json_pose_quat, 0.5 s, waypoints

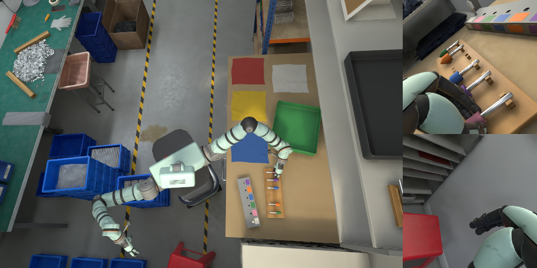R 378 -423 197, 0 0 -100, 100 0 0, 81, tips 13 -10 103, 18 89 104, 3 90 105. L 406 511 24, -6 -17 -98, -86 50 -4, 11, tips 12 -27 105, 17 -50 106, 3 -51 105. Base. Camera 565 115 1592, -38 7 -92, 47 87 -13
{"right": {"position": [0.378, -0.423, 0.197], "rotation": [0.001, -0.707, -0.707, 0.000], "gripper": 0.081, "thumb": [0.013, -0.010, 0.103], "index": [0.018, 0.089, 0.104], "middle": [0.003, 0.090, 0.105]}, "left": {"position": [0.406, 0.511, 0.024], "rotation": [0.067, 0.496, -0.864, 0.060], "gripper": 0.011, "thumb": [0.012, -0.027, 0.105], "index": [0.017, -0.050, 0.106], "middle": [0.003, -0.051, 0.105]}, "base": [0.000, 0.000, 0.000]}

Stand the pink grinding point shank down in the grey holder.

{"left": {"position": [0.412, 0.501, 0.055], "rotation": [0.034, 0.476, -0.876, 0.067], "gripper": 0.000, "thumb": [0.014, -0.041, 0.100], "index": [0.018, -0.041, 0.102], "middle": [0.004, -0.048, 0.104]}}
